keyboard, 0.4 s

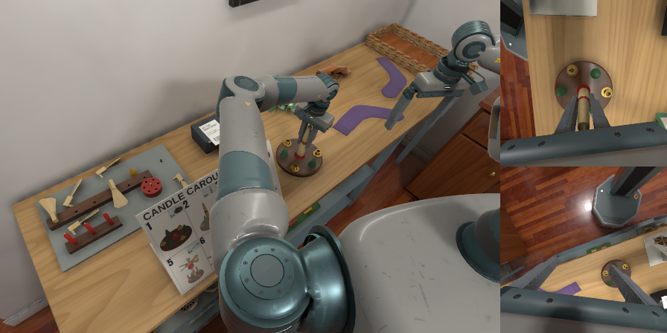R 529 559 605, 0 100 0, -98 0 -18, 128. L 275 789 708, 1 100 1, -76 0 65, 27. Base. Camera 885, 7 80 59, 100 -9 0

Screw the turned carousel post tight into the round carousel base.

L> f1 z19
